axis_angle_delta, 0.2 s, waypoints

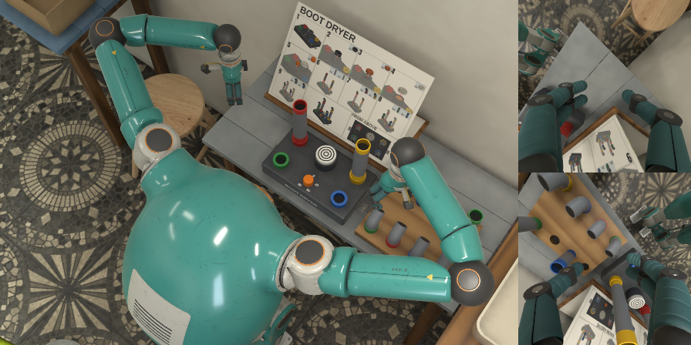R 376 -261 217, 0 0 -100, -79 61 0, 61, tips 0 -40 146, 12 39 146, -12 38 146. L 412 288 152, 0 -1 -100, 76 65 -1, 50, tips 0 34 145, 12 -33 146, -12 -33 147. Base. Camera -292 -485 1701, 31 32 -89, 63 -77 -6

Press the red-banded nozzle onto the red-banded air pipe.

right position: -1.7 -3.5 -3.5; rotation: 0.00 0.00 1.00 0.5; gripper: 6.1; thumb: 0.0 0.0 0.0; index: 0.0 0.0 0.0; middle: 0.0 0.0 0.0
left position: 0.0 0.0 0.0; rotation: 0.98 0.18 0.04 0.1; gripper: 5.0; thumb: 0.0 0.1 0.0; index: 0.0 0.0 0.0; middle: 0.0 0.0 0.0
base: 0.0 0.0 0.0
